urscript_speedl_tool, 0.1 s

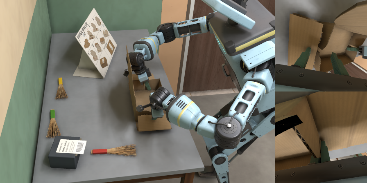R 88 1041 1428, 39 92 5, -13 0 99, 2. L 99 979 1149, -8 83 54, -12 -55 83, 57. Base. Camera 1062, 1 60 80, 100 -2 0

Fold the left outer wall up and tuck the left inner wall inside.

speedl(in_tool([0.000, 0.000, 0.000, 0.00, 0.00, 0.00]), a=5) # right
rq_move(255) # right
speedl(in_tool([0.001, 0.059, 0.102, 0.76, -0.01, 0.00]), a=5) # left
rq_move(123) # left
set_base([0.000, 0.000, 0.00])
